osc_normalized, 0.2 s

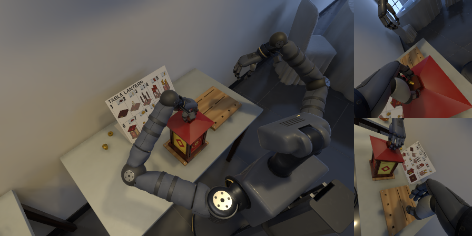R 481 -250 1144, 0 0 -100, 57 82 0, 20, tips 15 30 124, 21 64 126, 4 65 125, -12 65 121, -27 67 109. L 450 95 1075, 0 -1 -100, -22 97 -1, 32, tips 15 -24 124, 20 -70 126, 4 -71 126, -12 -63 122, -28 -66 109. Base. Camera 8 435 1795, 52 -32 -79, -53 -85 0

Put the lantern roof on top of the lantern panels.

[0.000, 0.000, 0.000, 0.000, 0.000, 0.000, 0.59, 0.000, 0.000, 0.000, 0.000, 0.000, 0.000, 0.000, 0.000, 0.000, 0.000, 0.000, 0.000, 0.000, 0.000, 0.000, 0.003, 0.001, -0.023, 0.000, 0.000, 0.000, 0.64, 0.000, 0.000, 0.000, 0.000, 0.000, 0.000, 0.000, 0.000, 0.000, 0.000, 0.000, 0.000, 0.000, 0.000, 0.000, 0.000, 0.000, 0.000]
